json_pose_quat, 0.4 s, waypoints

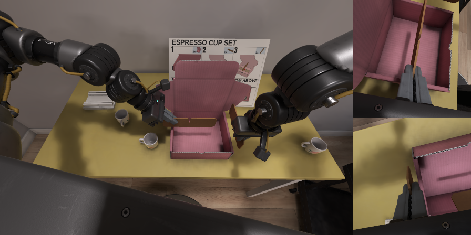R 393 -145 138, 17 4 -98, -21 98 0, 2. L 411 91 138, 14 -62 -77, -98 -21 0, 2. Base. Camera 121 15 583, 56 13 -82, 22 -98 0
{"right": {"position": [0.393, -0.145, 0.138], "rotation": [0.086, -0.106, 0.991, 0.009], "gripper": 0.002}, "left": {"position": [0.411, 0.091, 0.138], "rotation": [0.213, 0.732, -0.591, 0.265], "gripper": 0.002}, "base": [0.000, 0.000, 0.000]}

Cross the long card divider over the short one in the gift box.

{"right": {"position": [0.392, -0.145, 0.139], "gripper": 0.000}, "left": {"position": [0.419, 0.046, 0.135], "rotation": [0.213, 0.732, -0.590, 0.267], "gripper": 0.000}}
